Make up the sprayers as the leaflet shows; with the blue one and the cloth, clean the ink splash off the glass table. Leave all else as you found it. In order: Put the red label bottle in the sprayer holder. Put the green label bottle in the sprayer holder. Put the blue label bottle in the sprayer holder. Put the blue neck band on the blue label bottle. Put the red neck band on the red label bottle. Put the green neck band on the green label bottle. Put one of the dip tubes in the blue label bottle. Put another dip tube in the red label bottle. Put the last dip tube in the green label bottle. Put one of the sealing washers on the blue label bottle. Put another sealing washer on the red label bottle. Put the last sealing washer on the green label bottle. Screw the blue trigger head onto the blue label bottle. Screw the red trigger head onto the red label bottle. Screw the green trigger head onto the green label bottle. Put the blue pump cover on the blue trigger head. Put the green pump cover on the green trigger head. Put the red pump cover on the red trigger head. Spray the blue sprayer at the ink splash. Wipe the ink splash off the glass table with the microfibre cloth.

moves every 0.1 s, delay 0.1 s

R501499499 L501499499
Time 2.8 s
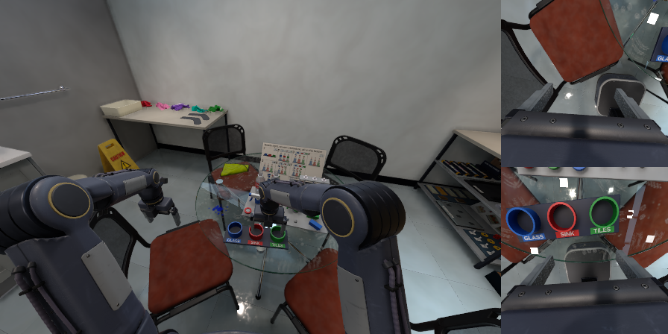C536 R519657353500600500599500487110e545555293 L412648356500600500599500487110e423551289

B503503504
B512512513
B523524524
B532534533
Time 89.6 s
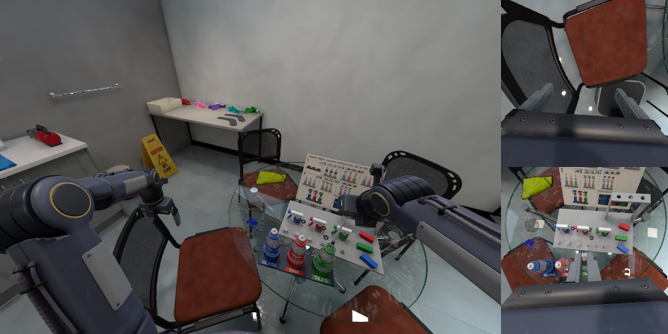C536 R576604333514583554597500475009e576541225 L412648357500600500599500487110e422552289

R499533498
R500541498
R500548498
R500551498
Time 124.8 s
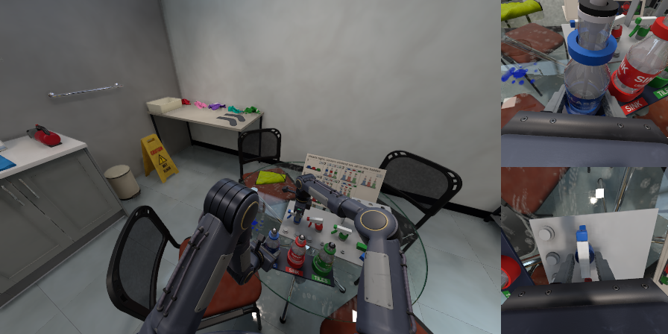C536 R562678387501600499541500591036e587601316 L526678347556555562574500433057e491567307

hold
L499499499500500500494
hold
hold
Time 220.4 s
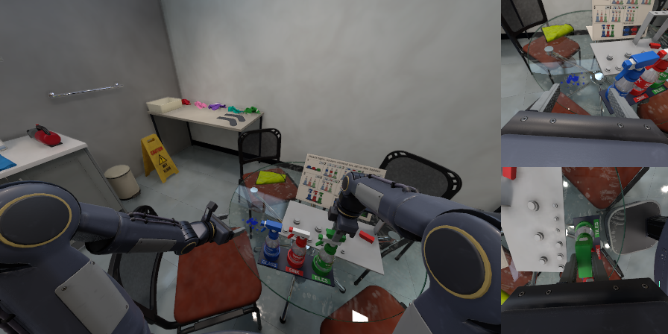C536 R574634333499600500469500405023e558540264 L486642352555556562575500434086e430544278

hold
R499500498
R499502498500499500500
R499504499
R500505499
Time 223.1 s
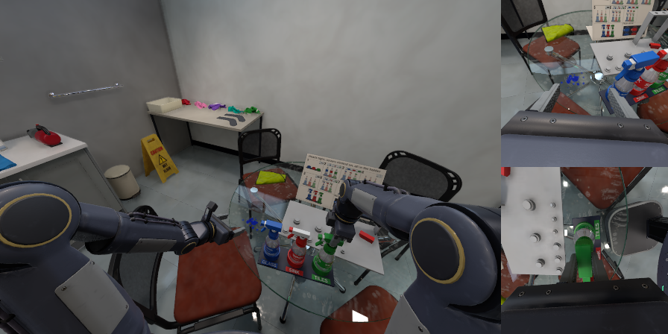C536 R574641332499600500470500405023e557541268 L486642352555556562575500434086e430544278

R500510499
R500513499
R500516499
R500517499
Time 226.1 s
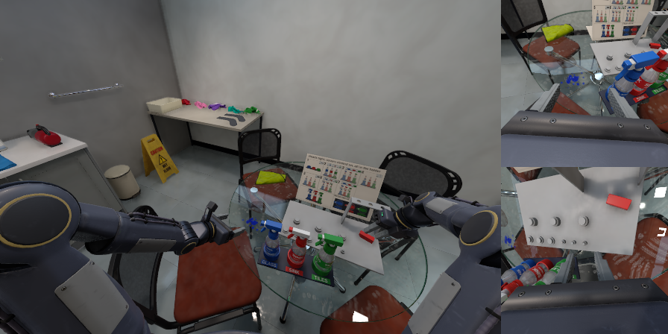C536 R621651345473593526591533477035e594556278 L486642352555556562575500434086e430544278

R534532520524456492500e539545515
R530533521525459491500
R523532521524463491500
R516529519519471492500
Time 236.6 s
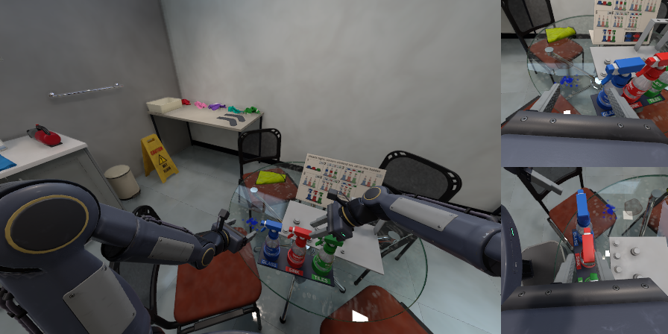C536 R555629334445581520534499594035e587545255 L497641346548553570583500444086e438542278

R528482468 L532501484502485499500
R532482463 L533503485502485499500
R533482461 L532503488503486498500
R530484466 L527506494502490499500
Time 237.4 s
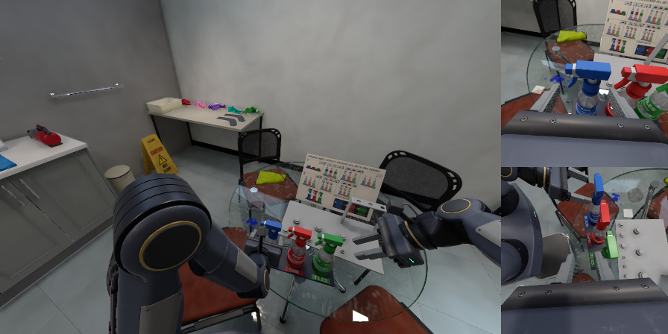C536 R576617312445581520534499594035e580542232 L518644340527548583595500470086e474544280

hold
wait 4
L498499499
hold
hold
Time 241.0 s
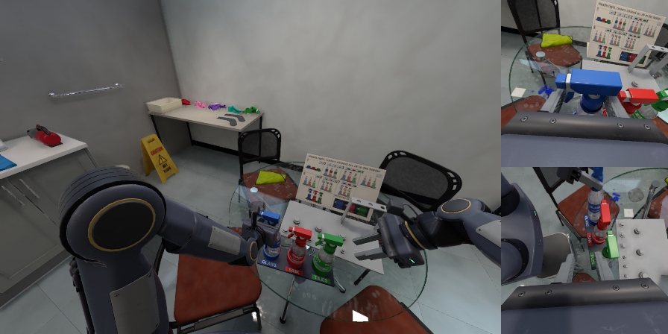C536 R575617312445581520534500594035e580542232 L520636350546549574588487454065e459542283

L496505491494516491500
L496507491494516490500
L497508491493516491500
L498508491492517491500
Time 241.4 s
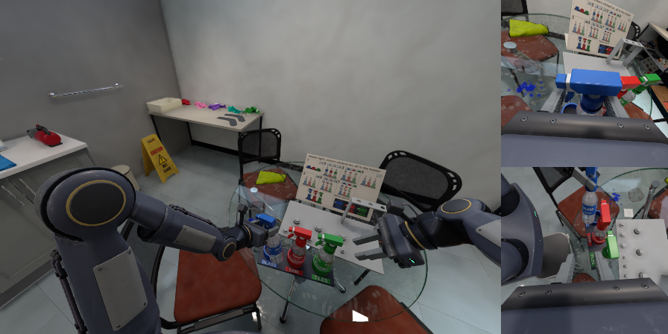C536 R576617312445581520534500594035e580542232 L519640346570547553570469435065e438548293

L498508491492516492500
L497509491491516492500
L497508492491515493500
L497507493492514494500e479522516
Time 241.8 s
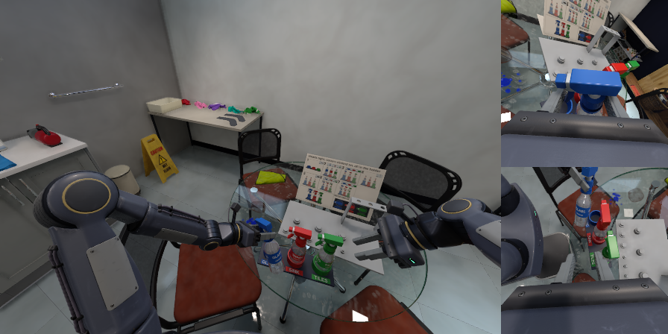C536 R576617311445581520534500594035e580542232 L518643343585544530550453427065e421559301

L498508492492515494500e495514515
L498510491490516495500e503512516
L498510491489516496500
L498510491489516496500
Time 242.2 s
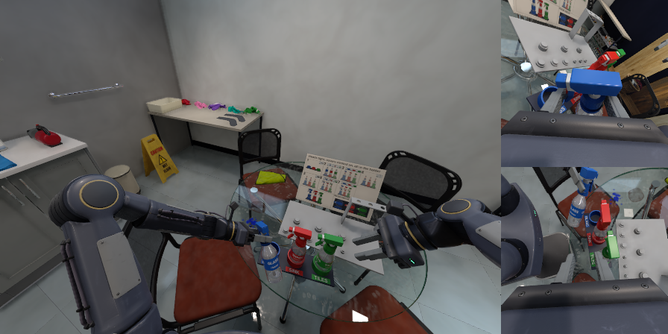C536 R576617311445581520534500594035e580542232 L517647340591540508532442425065e420564306

L498512492490515497500
L497516493491513498500
L498512495494509498500
L499505497497504499500
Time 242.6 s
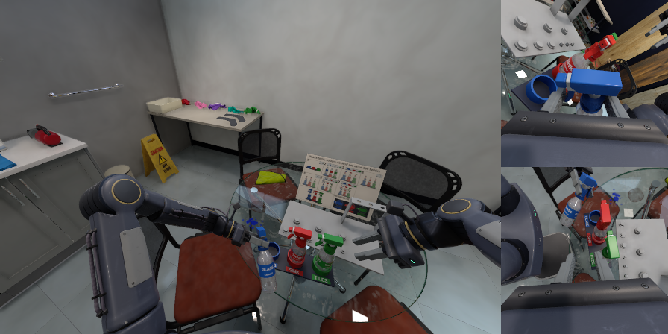C536 R576617311445581520534500594035e580542232 L516653337592535482513430430065e425572315

L500499499499500500500
hold
hold
hold
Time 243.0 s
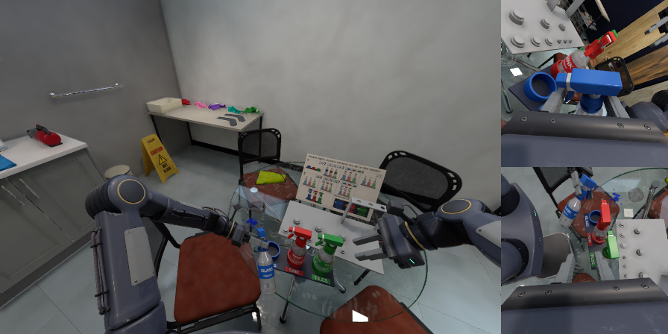C536 R576617311445581520534500594035e580542232 L516654337592535481513430430065e425572316

hold
L500499499
hold
hold
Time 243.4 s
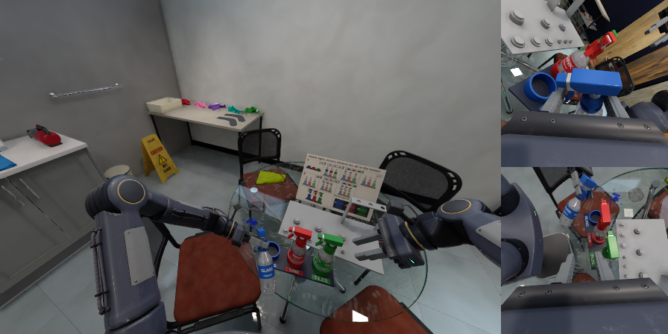C536 R576617311445581520534500594035e580542232 L516654337592535481513430430065e425572316

L500499499499500500490
L500499499499500500490
L500499499500500500490
hold
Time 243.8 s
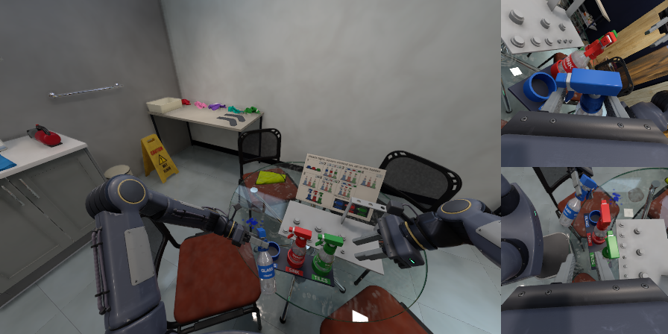C536 R576617311445581520534500594035e580542232 L516654337592535481513430430058e425572316

L499499499500500499490
L499499499499500499490
L500499499500500500511
hold
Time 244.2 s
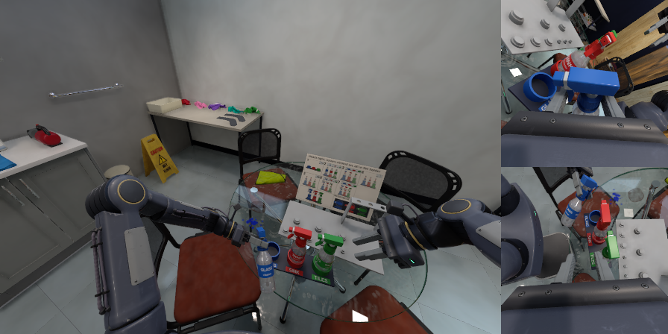C536 R576617311445581520534500594035e580542232 L516654337592535481513429430055e425572316

hold
hold
L499499500500500500497
hold
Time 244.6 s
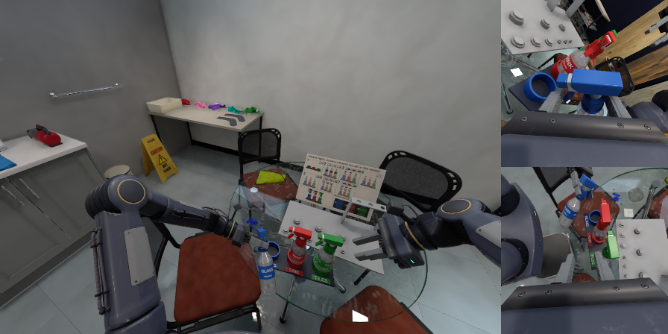C536 R576617311445581520534500594035e580542232 L516654337592535482513430430068e425572316

L500499499499500500490
L500499499499500500490
L500499499500500500490
L499499499500500499490
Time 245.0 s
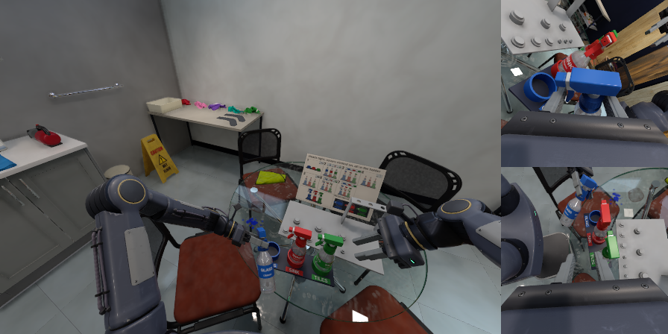C536 R576617311445581520534500594035e580542232 L516654337592536482513430430062e425571316

L500499498500500499490
L500499499499500500490
L500499499499500500490
L499499499500500500490
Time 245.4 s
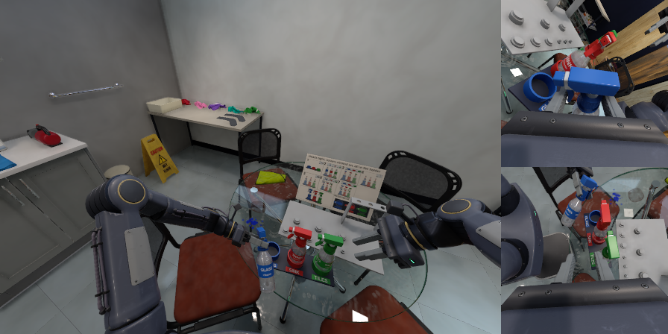C536 R576617311445581520534500594035e580542232 L516654337592535481513430430056e425572316

hold
L500499499500500500490
L500499499499500500490
L500499499499500500490
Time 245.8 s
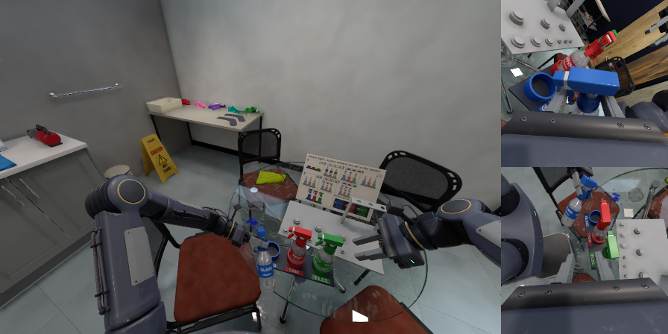C536 R576617311445581520534500594035e580542232 L516654337592535481513430430055e425571316

hold
hold
hold
hold
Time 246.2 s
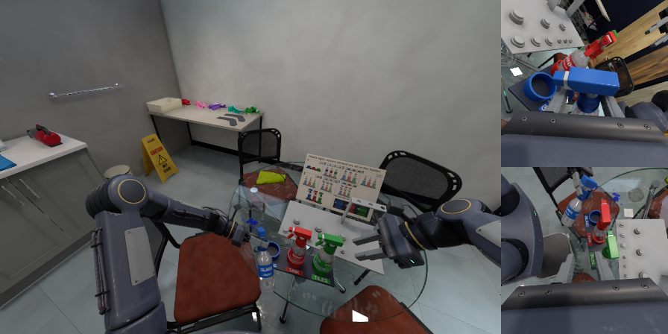C536 R576617311445581520534500594035e580542232 L516654337592535481513429430055e425571316

L500491502504494500500
L500484504509488501500
L500483503510485503500
L500486504510485503500
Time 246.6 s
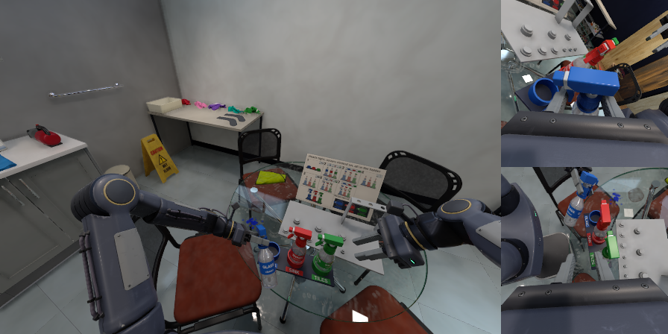C536 R576617311445581520534500594035e580542232 L516650338593538495522436426055e423568312

L500486505510484504500
L499487505509484504500
L499487504509485505500
L500489503508487505500
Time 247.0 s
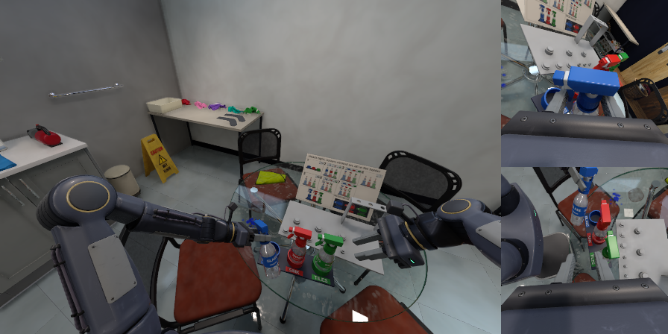C536 R576617311445581520534500594035e580542232 L516644341587543525546451426054e419561301

L501489503508486505500e522477483
L501488504508485506500e535471479
L501487506508484507500
L501487507508484508500
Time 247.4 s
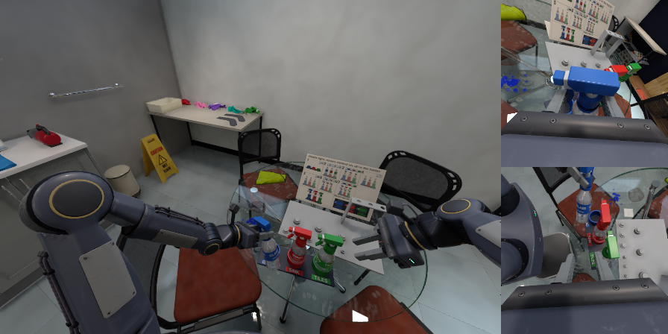C536 R575617312445581520534500594035e580542232 L517639343575546548565465433054e431550293

L502489508508484508500
L503490508507484508500
L504493508506484508500
L505494508506483509500
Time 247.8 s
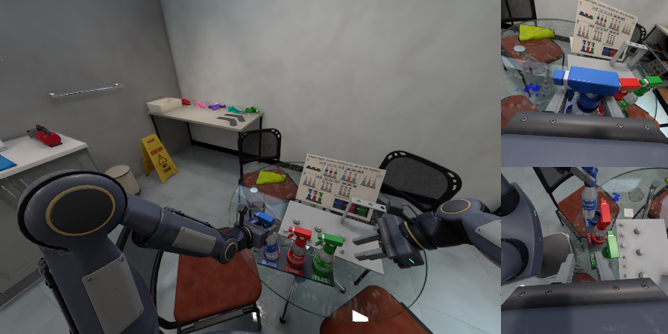C536 R575617312445581520534500594035e580542232 L518635347556548568582480446055e446543285

L506497508506483510500
L507500508505484510500
L506507507504487508500
L505514505503491505510
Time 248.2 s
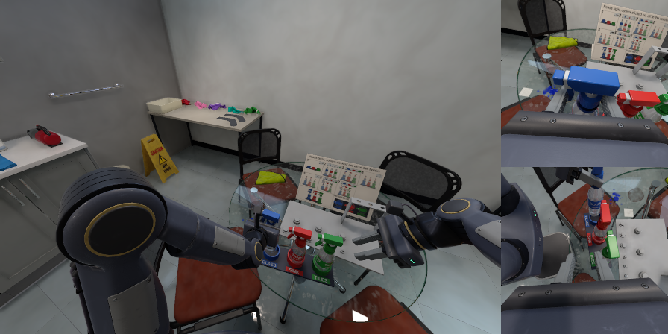C536 R575617312445581520534500594035e580542232 L520635350534549580593495463055e460542282

L502512503502495502509
L501505500
hold
hold
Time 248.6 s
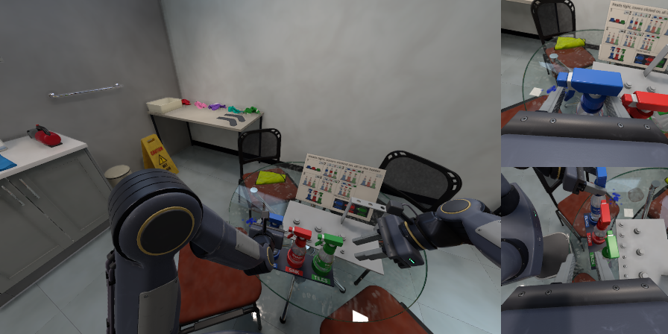C536 R575617312445581520534500594035e580542232 L522640351528548583595499469066e471544284

L499499499500500500496
L499499499500500500496
hold
hold
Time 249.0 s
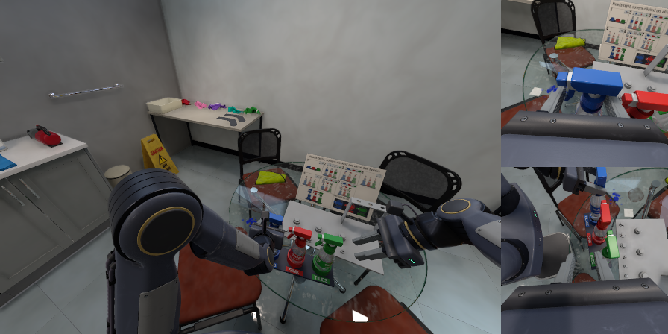C536 R575617312445581520534500594035e580542232 L522640351528548583595499469065e471544284

hold
hold
hold
L497501499
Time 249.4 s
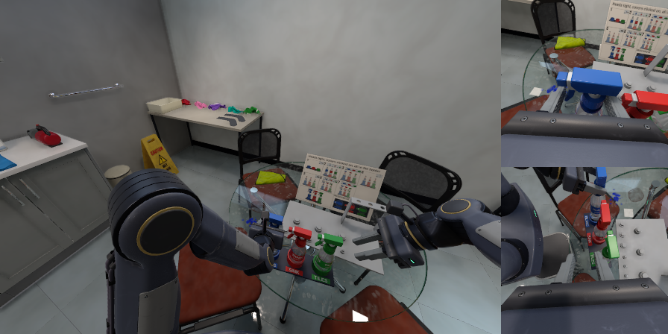C536 R575617312445581520534500594035e580542232 L522640351528548583595499469065e471544284

L496503499
L497504499
L499504499
L499505498
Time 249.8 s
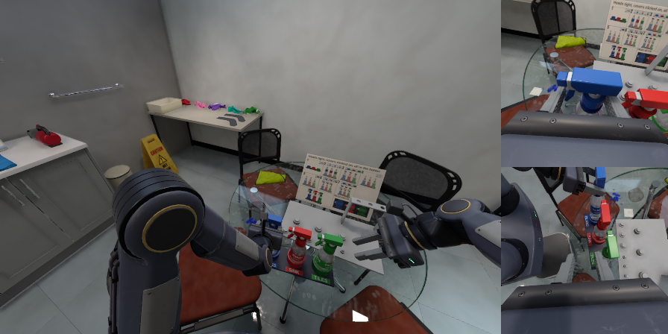C536 R575617312445581520534500594035e580542232 L521642351528548583595499469065e472545285

L499505498
L500505499
L499505499
L499505500
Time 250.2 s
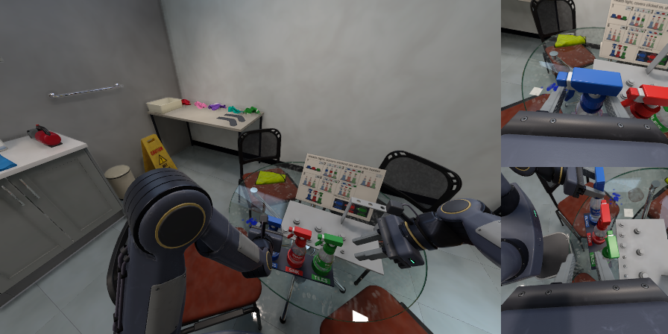C536 R575617312445581520534500594035e580542232 L521644351528548583595499469065e474546287

L499505500
L500504500500500500500
L499504499
L499505499
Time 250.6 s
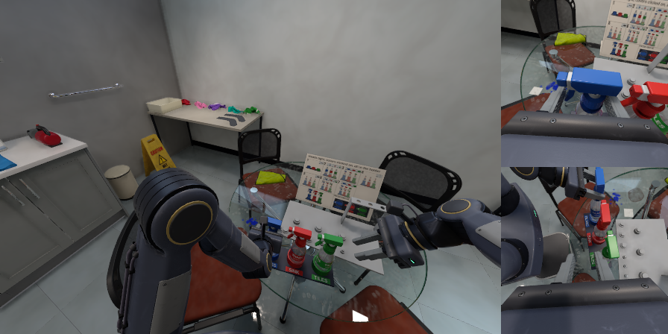C536 R575617312445581520534500594035e580542232 L521646351528548583595499469065e475547288

L499505500
L500505500
L499504500
L499505500
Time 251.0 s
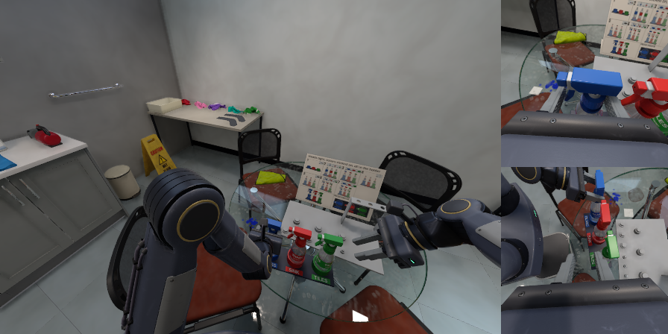C536 R575617312445581520534500594035e580542232 L521649351528548583595499469065e477549291

L499504500
hold
hold
hold
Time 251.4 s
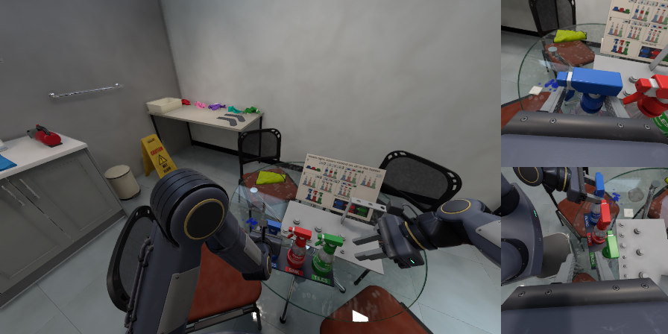C536 R575617312445581520534500594035e580542232 L521650352528548583595499469066e478550292

hold
hold
L498498499
hold
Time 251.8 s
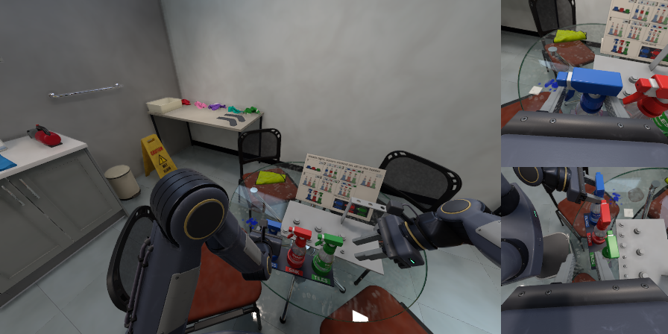C536 R575617312445581520534500594035e580542232 L521650352528548583595499469066e478549291

hold
hold
L499499500500500500520
hold
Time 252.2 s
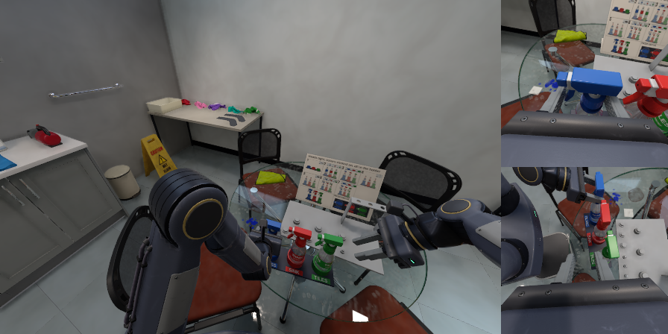C536 R575617312445581520534500594035e580542232 L521650352528548583595498469066e478549291

hold
L499499499
hold
hold
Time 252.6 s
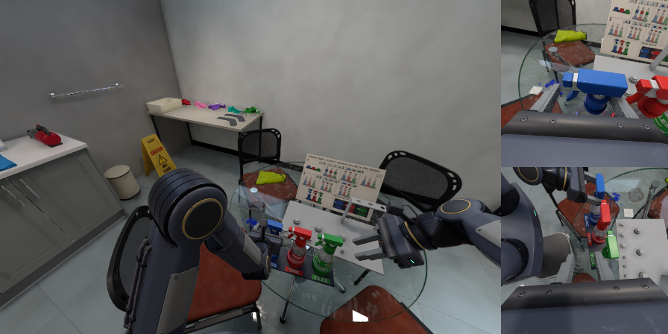C536 R575617312445581520534500594035e580542232 L521650352528548583595499469086e478549291

hold
hold
hold
hold
